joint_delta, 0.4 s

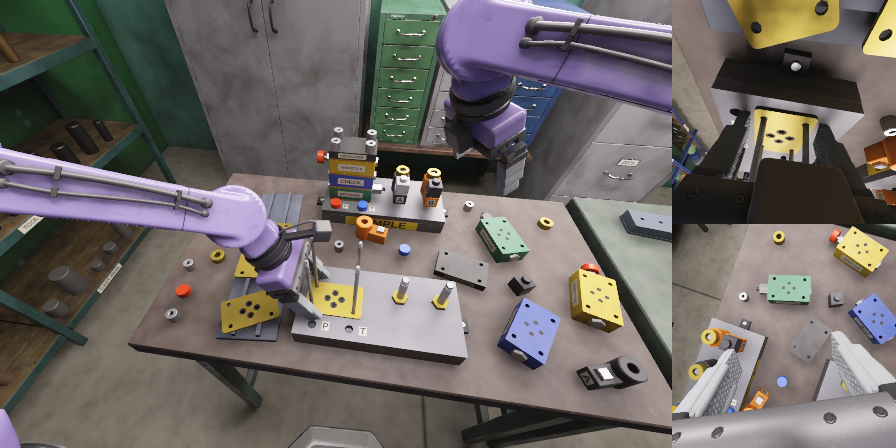R joints 141 29 61 93 -27 -126 -21, 512 -198 246, 20 -41 -89, -90 -44 0, 94. L joints 152 33 33 131 -16 -38 135, 369 61 60, -2 -47 -88, 100 -6 1, 69. Torso joints 641. Base. Camera 129 6 515, 67 5 -74, 8 -100 0

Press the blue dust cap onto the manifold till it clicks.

R456480497537443568524447 L580562476495550387510500 B500500500
